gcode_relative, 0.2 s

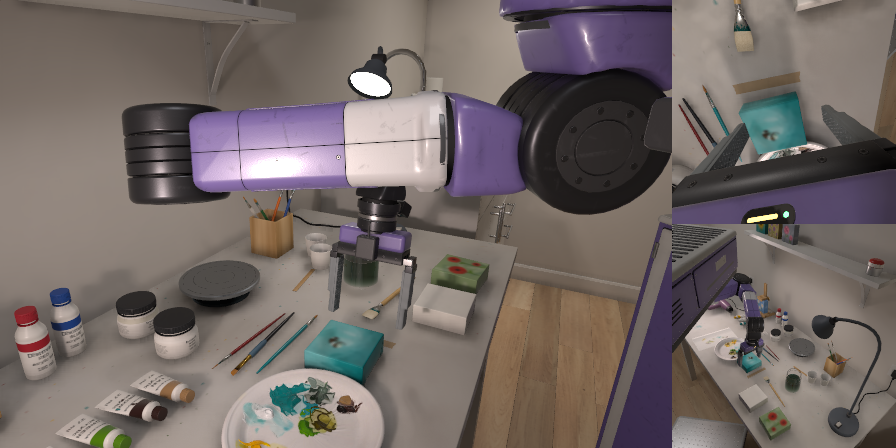R 385 -279 81, 13 14 -98, -73 69 0, 110. Camera 641 320 481, -30 -89 -35, -95 31 1

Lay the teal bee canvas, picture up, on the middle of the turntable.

G91 G1 X26.2 Y8.5 Z-5.8 A1.2 B-1.1 C0.2 S110.0
